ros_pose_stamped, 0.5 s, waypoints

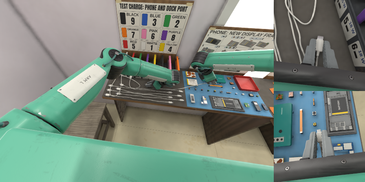R 624 -391 129, 5 -70 -71, -100 -6 -1, 11. L 645 -3 16, 25 66 -71, 94 -35 0, 15. Base. Camera 129 8 632, 58 8 -81, 14 -99 0
right_pose: {position: {x: 0.6243, y: -0.3911, z: 0.1288}, orientation: {x: 0.673, y: -0.635, z: 0.278, w: 0.257}}
right_gripper: {position: 0.0106}
left_pose: {position: {x: 0.6453, y: -0.0026, z: 0.0156}, orientation: {x: -0.761, y: -0.525, z: -0.312, w: 0.218}}
left_gripper: {position: 0.0149}
base: {forward: 0.0000, left: 0.0000, turn_left: 0.000}

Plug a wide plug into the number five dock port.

right_pose: {position: {x: 0.6202, y: -0.3717, z: 0.1301}, orientation: {x: 0.713, y: -0.626, z: 0.232, w: 0.215}}
right_gripper: {position: 0.0000}
left_pose: {position: {x: 0.6391, y: -0.0072, z: 0.0332}, orientation: {x: -0.778, y: -0.500, z: -0.319, w: 0.208}}
left_gripper: {position: 0.0000}
